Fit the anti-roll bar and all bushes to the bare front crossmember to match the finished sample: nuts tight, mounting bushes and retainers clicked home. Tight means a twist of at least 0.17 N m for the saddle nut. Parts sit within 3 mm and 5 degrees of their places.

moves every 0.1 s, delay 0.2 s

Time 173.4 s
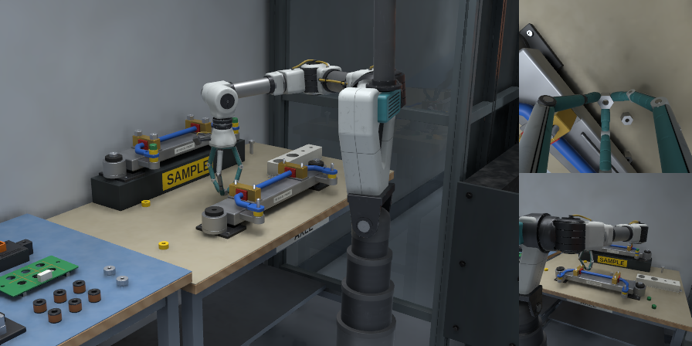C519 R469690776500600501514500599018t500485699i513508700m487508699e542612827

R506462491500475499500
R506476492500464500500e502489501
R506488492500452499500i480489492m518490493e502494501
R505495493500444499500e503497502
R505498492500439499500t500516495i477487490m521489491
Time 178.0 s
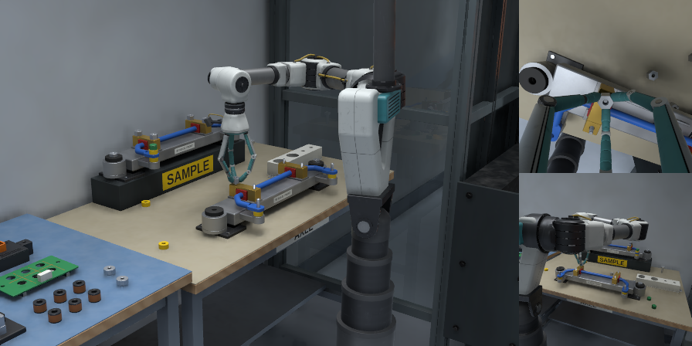C519 R479677763500600500574500568018t500485699i512509699m487508699e541609826

R501499499500568500500t499519493i472485487
R501499498500567500500t499519493e502500501
R501499498501567500500
R501499498501567500500
R501499498500568500500
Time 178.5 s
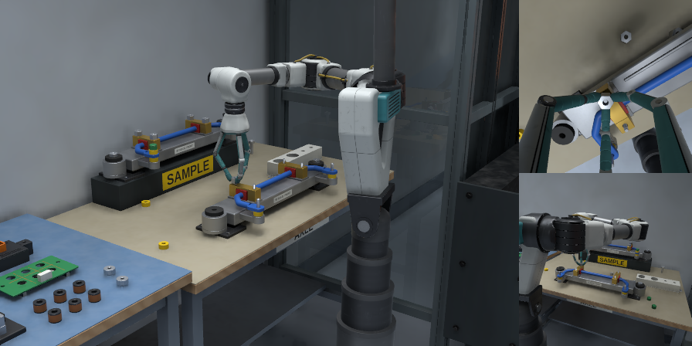C519 R479678763500600500597500477017t500485699i512509699m487508699e541610826

R501499498500568500500
R501499498500568500500
R500499498500567500500e502500501
R500499498500567500500
R500498498500568500500
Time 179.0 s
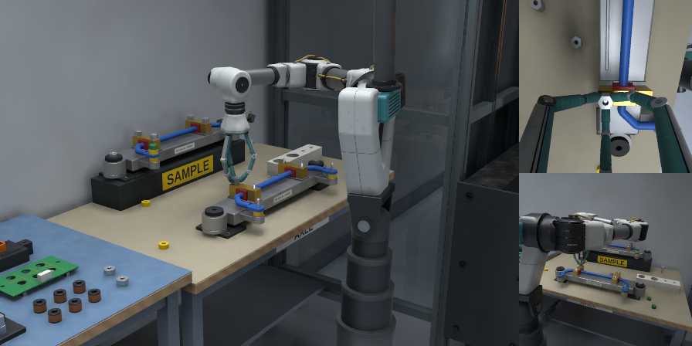C519 R479678763500600500535500406017t500485699i512509699m487508699e541610826

R500499498500564500500t499516495i475488490m523488491
R500499498500546500500t499519494i473487488m525487490
R500498498501525500500t499520493i471486487m526487489
Rt499520493
Rt499516494i476488489m523488490
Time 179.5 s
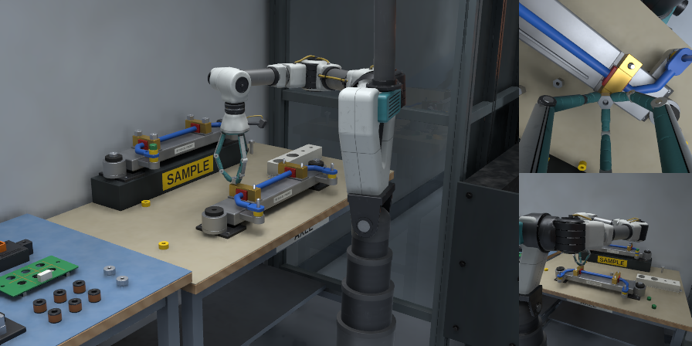C519 R479678763500600500447500415018t500485699i512509699m487508699e541611826

Rt499518493i473486488m525487489
Rt499520493i472486487m526487489
Rt499510497i485493494m514493495
Rt500499500i500500501m500500501
Ri501500500m499500500
Rt500499500i501501500m499501500
Rt500499500i501501499m499501499
R501500499t500498500i502502500m498502500
Rt500492500i507504500m493504500
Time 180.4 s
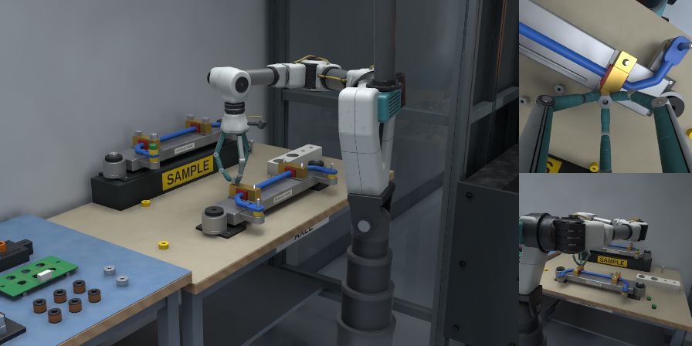C519 R479677763500600500441500419023t500482699i514510700m485509700e540610826

Ri507503500
Rt500495500
Ri502500500
R500499499500488500500
R500499499500467500500
R500499499500447500500
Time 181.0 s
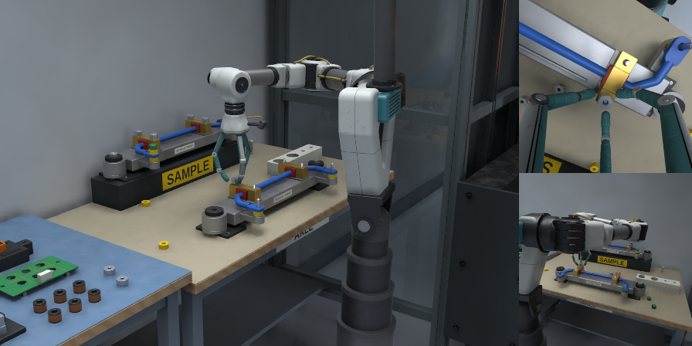C519 R479678763500600500441500419038t500475699i522513699m478513700e540611826

R501499498500435500500e503497502
R501499498500432500500
R501499498500431500500
R501499499500431500500
R501499499500431500500
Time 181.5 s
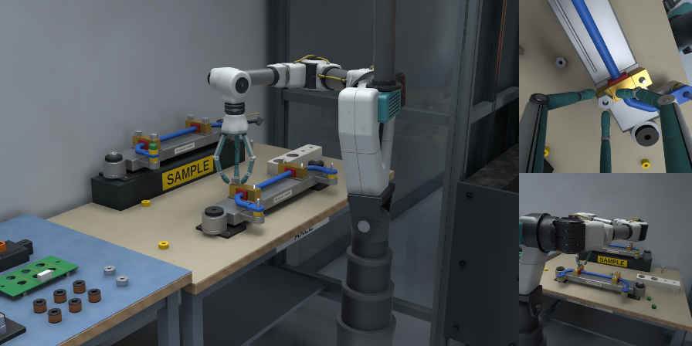C519 R479678763500600500505500400038t500475699i522513700m478513700e541610826

R501499499500431500500
R500499498500430500500e502498501
R500500499500430500500
R500500499500431500500
R501500499500431500500
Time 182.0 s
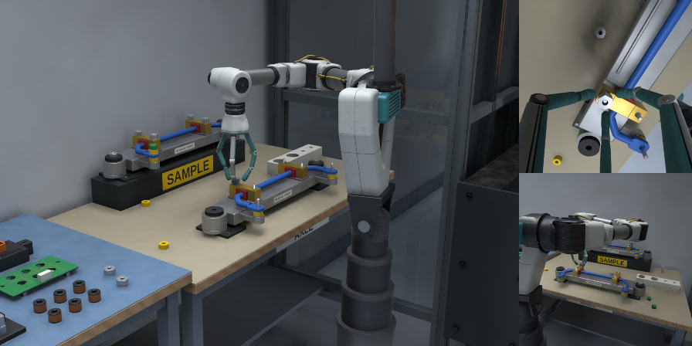C519 R479678763500600500587500450038t500475699i522513700m478513700e541610826

R501499499500431500500
R501499498500431500500e502498501
R501499498500431500500
R500499498500431500500
R500499499500430500500
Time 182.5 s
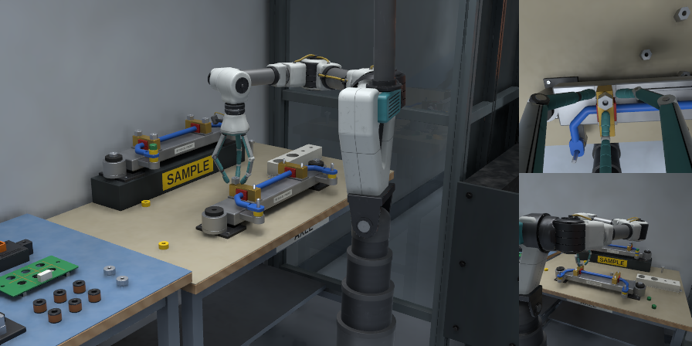C519 R479678763500600500589500546038t500475699i522513700m478513700e541609826

R500499499500430500500
R501500499500431500500e504498502
R501499498500431500500
R501499498500431500500
R500499498500431500500
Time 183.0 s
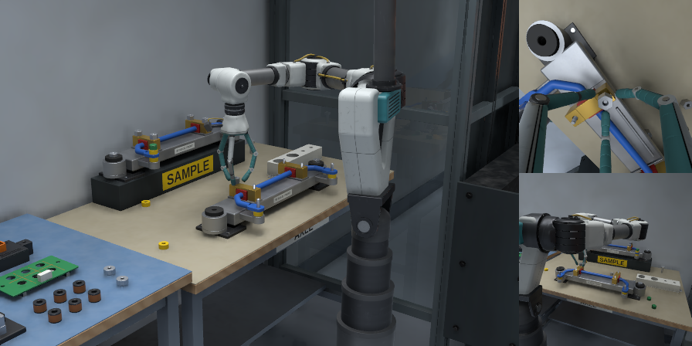C519 R479678763500600500508500600038t500475699i522513700m478513700e541609826

R500500499500431500500
R500500499500431500500
R500499499500430500500
R500499499500442500500t500505500i496497500m505497500e502498501
R500499499500464500500t500510500
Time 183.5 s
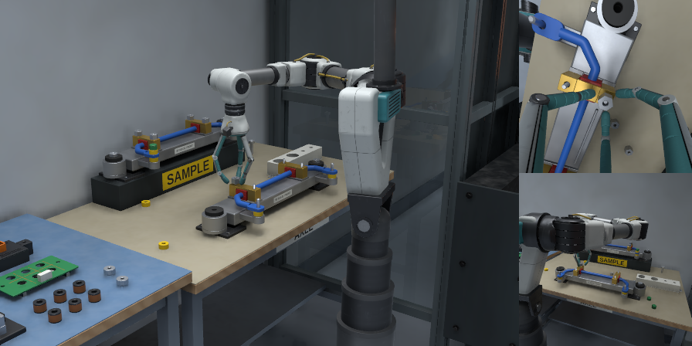C519 R479679763500600500421500561038t500475699i522513700m478513700e541609826

Rt500504500i496497500
Rt500504500i496497500m505497500
Rt500499500i496498500
Rt500503500i497498499m503498499
Rt500508498i492496497m508495497
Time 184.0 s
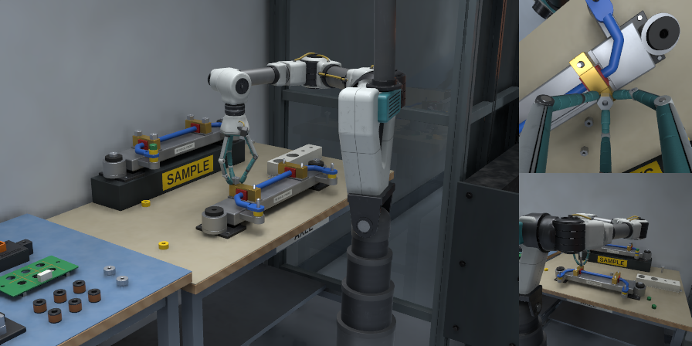C519 R479679763500600500401500514026t500481699i517510700m483510700e541608826

Rt500511497i489494496m511493496
R501499498500512500500m511494496
R501499498500533500500t500510497i489493496m512493496
R501498498500553500500i488493496
R501498498500564500500t500510497m512492495
R500498498500568500500m512491495e502500501
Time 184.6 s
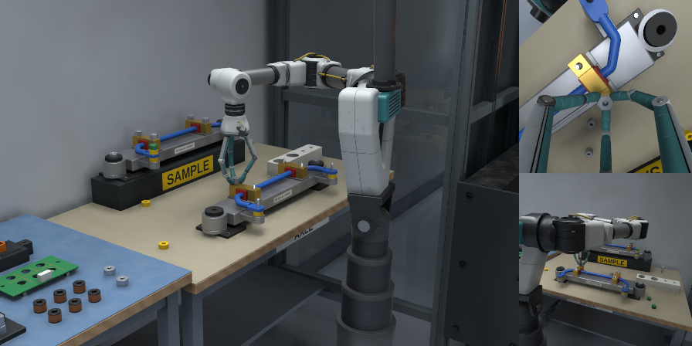C519 R479679763500600500403500526019t500484699i514508699m487509699e541608826

R500498498500569500500t500510497i487493495
R500498498500570500500t500511497i485492495m513490495
R500498498501570500500t500512496i484492494m515489494
R500498499501569500500t500513495i483491493m516489493
R500498499501569500500e503500502
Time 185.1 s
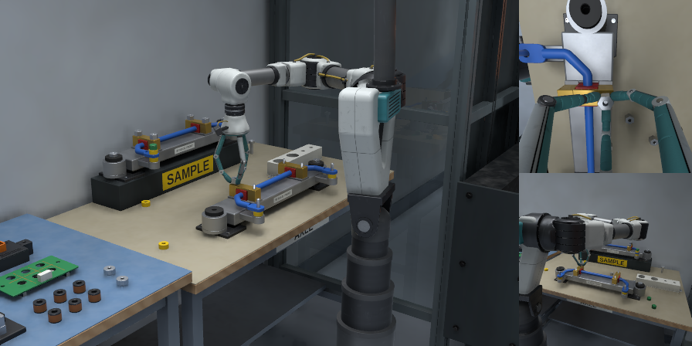C519 R479679763500600500466500594019t500485699i514508699m487509699e541609826

R501498499500569500500t500513496
R501498499500570500500
R501498499500570500500
R501498499501569500500
R501498498501569500500e503500502
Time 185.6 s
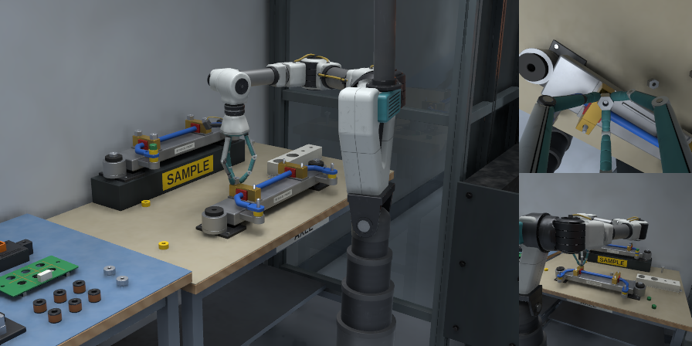C519 R479679763500600500561500580018t500485699i514508699m487509699e541609826

R501498498501569500500
R501498499501569500500
R501498499500569500500
R501498499500570500500
R501498499500570500500e502500501
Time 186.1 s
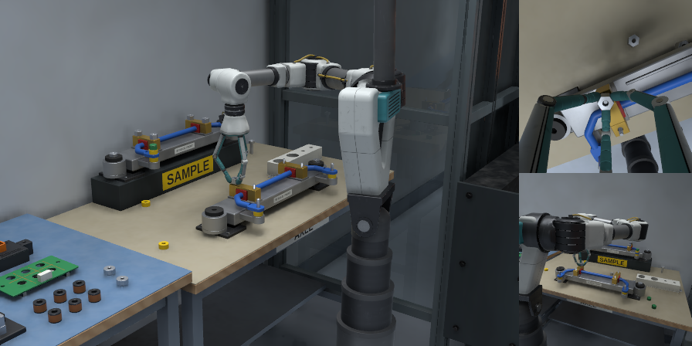C519 R479679763500600500600500492018t500485699i514508699m487508699e541610826

R501498498501570500500
R500498498501569500500i484492494
R501498498501569500500
R501498499500569500500
R501498499500569500500
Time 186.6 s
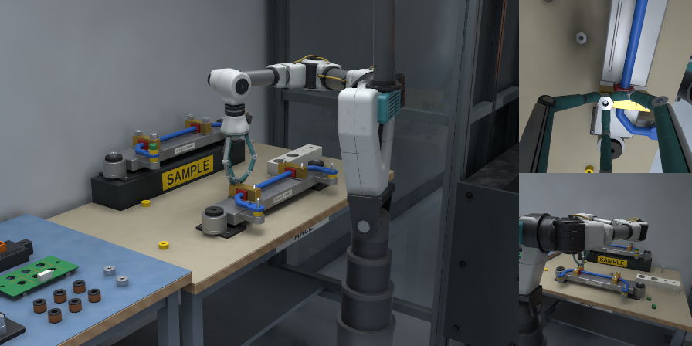C519 R479679763500600500547500411018t500485699i513508699m487508699e541610826

R501498499500569500500e503500501
R501498498500558500500t500506498i492496497m508494497
R500498498500536500500t500499500i500499500m500499500
R500498498500516500500t500499500i501500500m499500500
Rt500498500i501501500m499501500
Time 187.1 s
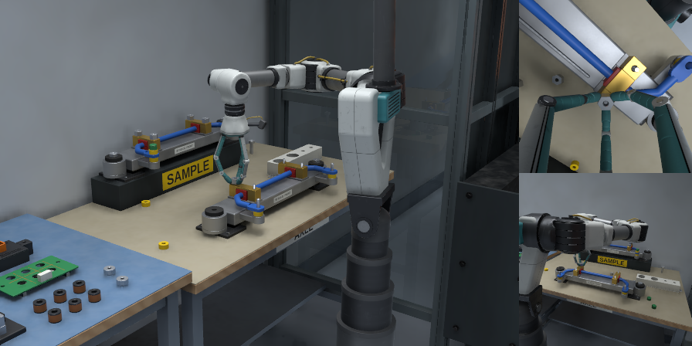C519 R479679763500600500453500412018t500485699i513508699m487509699e541611826

Rt500498500i501501500m498501500
Rt500498500i502502500m498501500
Rt500494500i506503500m494503500
Rt500494500
Ri504502500m495502500
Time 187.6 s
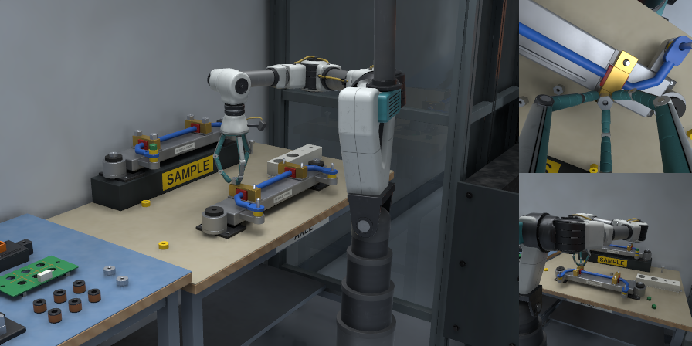C519 R479679763500600500441500419026t500481699i516510699m484510699e541611826

hold
hold
hold
R501499499500478500500
R501499499500455500500
R501499499500436500500
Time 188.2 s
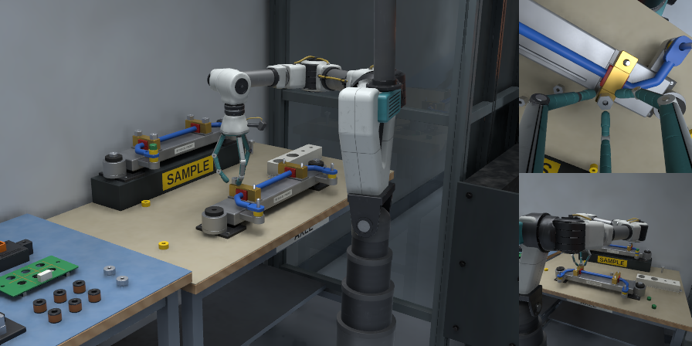C519 R479679763500600500441500419037t500475699i521512699m478513700e541611826

R501499499500431500500
R500499498500430500500e501497501
R500498498500429500500
R500498498500429500500
R501498499500429500500
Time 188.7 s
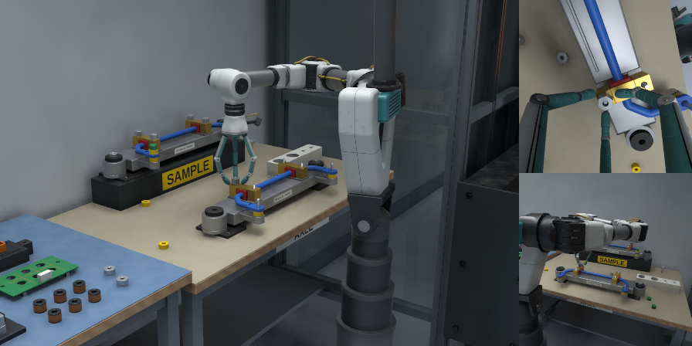C519 R479679763500600500516500401037t500475699i521512699m478513700e541611826

R501499499500430500500
R501499499500430500500
R501499499500429500500e504498502
R501499498500429500500
R501499498500429500500
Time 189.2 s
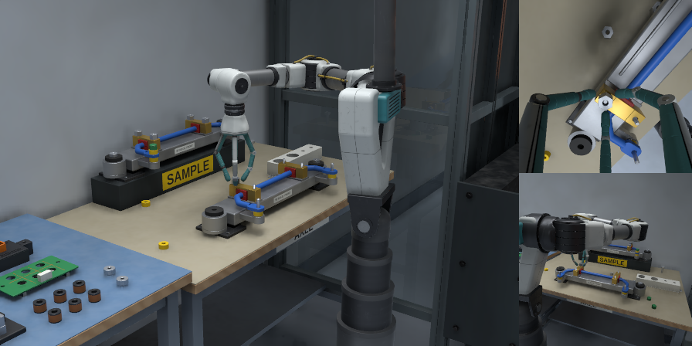C519 R479678763500600500593500462037t500475699i521512699m478513700e541610826

R500499498500430500500
R500499499500430500500
R500499499499429500500e502498501
R501499499499429500500
R501499499500429500500
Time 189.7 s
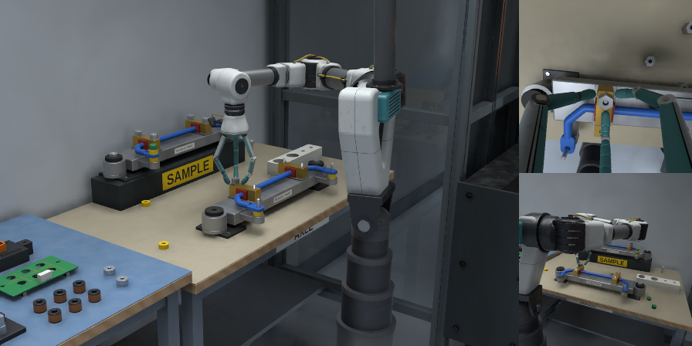C519 R479678763500600500580500560037t500475699i521512699m478513700e540610826

R500498499500430500500
R500498498500430500500
R500499498500429500500e502498501
R501499499500429500500
R501499499500429500500
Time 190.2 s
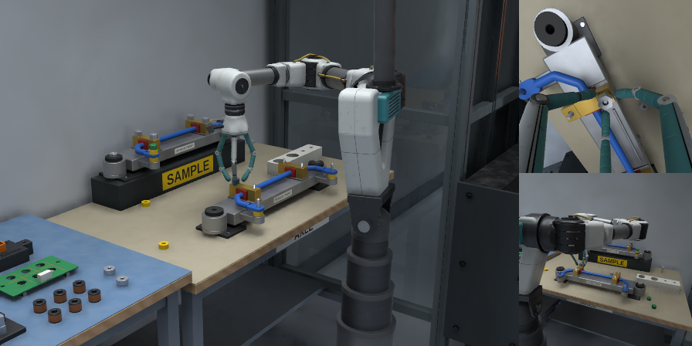C519 R479678763500600500491500600037t500475699i521512699m478513700e541609826

R501499499500430500500
R500499498500430500500
R500499499500433500500
R500499498500452500500
R501499499500474500500e503497501
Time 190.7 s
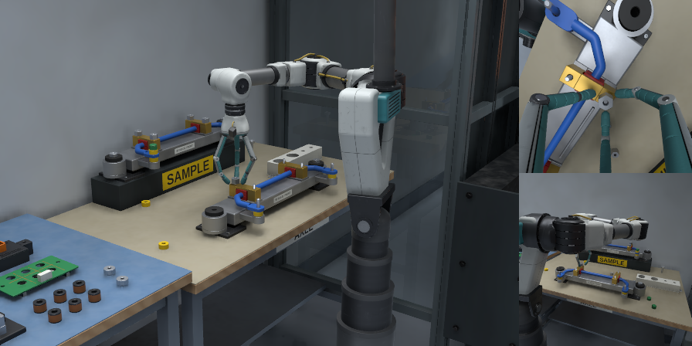C519 R479679763500600500410500544037t500475699i521512699m478513700e541609826

hold
Rt500502500i498499500m502499500
Rt500508500i493496500m504497500
Rt500505500i496498500
Rt500504500i496498500m504497500
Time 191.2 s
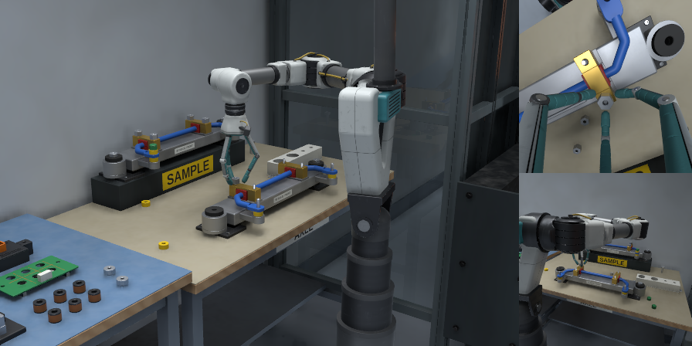C519 R479678763500600500400500503037t500475699i521512699m478513700e541608826

Rt500503500i497498500m504498500
Rm504498500
Rt500503499i496498499m505498499
Rt500507498i491495497m509495497
R500499498500503500500t500509497i488493496m511494496
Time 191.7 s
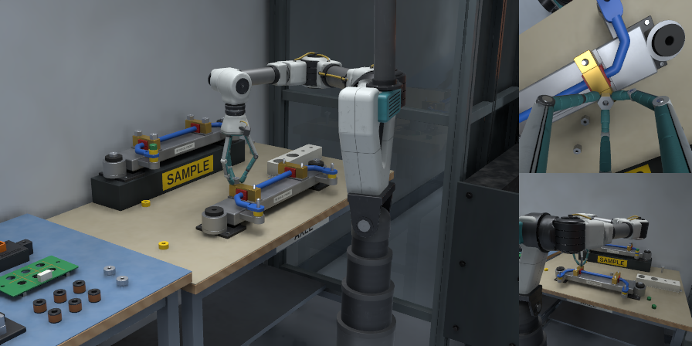C519 R479679763500600500400500504022t500483699i515509699m485509700e541608826

R500499498500522500500
R500499498500544500500i488493496m511494496
R500499499500562500500
R500499499500569500500
R500498499500570500500t500509497m511493495
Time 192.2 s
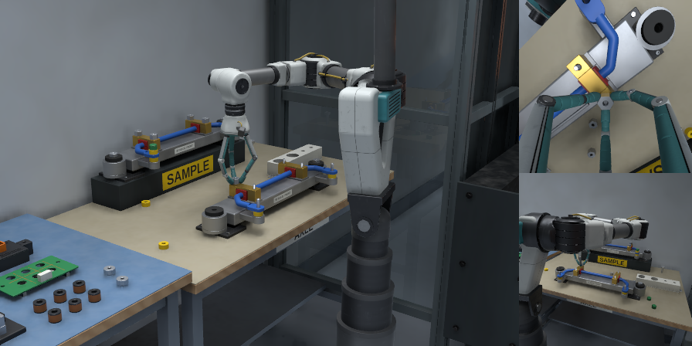C519 R479679763500600500405500532019t500484699i514508699m486508699e541608826

R501498498500571500500t500511497i486493495m513492495e502499501
R501498498500571500500t500512496i484492494m514491494
R501498498501571500500t500513496i483491493m515490494
R500498499501571500500
R500498499500570500500
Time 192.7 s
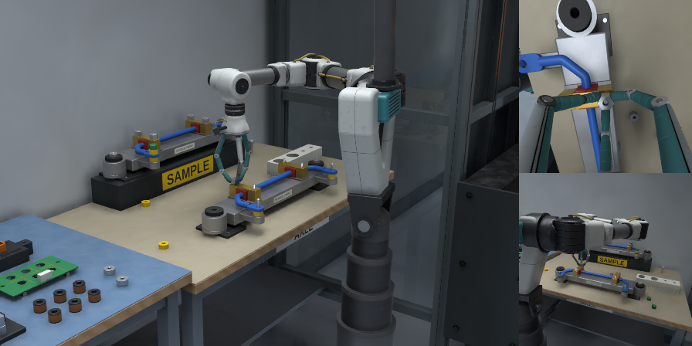C519 R479679763500600500478500597018t500485699i514508699m487508699e541609826

R500498499500571500500
R501498499500571500500e503500502
R501498499501571500500
R501498498501570500500
R501498498501570500500
